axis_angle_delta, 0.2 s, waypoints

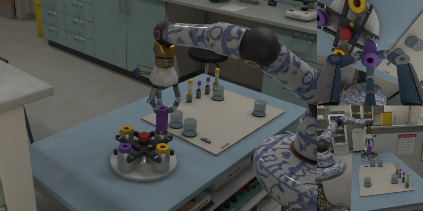R 492 241 175, 1 0 -100, -1 -100 0, 31, tips 0 -24 145, 20 12 146, -21 12 145. Base. Camera -310 1124 764, 61 -66 -44, -72 -69 3

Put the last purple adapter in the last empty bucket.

position: -0.1 0.0 -1.2; gripper: 1.6; thumb: 0.0 3.3 -2.0; index: -4.0 -2.3 -3.3; middle: 4.0 -2.3 -3.2
base: 0.0 0.0 0.0
